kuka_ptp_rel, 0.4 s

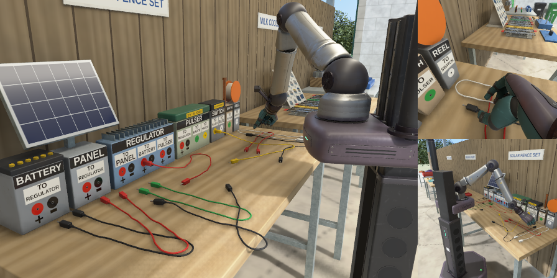R joints 63 59 -9 91 -5 -18 64, 312 -597 60, 54 -19 -82, -34 -94 0, 15, tips 15 26 124, 15 68 126, 6 44 74, -10 40 66, -21 39 60. Torso joints 743. Base. Camera 254 940 425, 18 -94 -27, -98 -19 0

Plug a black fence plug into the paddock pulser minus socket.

PTP_REL {A1 -3.09, A2 6.23, A3 -1.57, A4 -6.25, A5 3.93, A6 0.61, A7 -0.12}
GRIP(13.9)
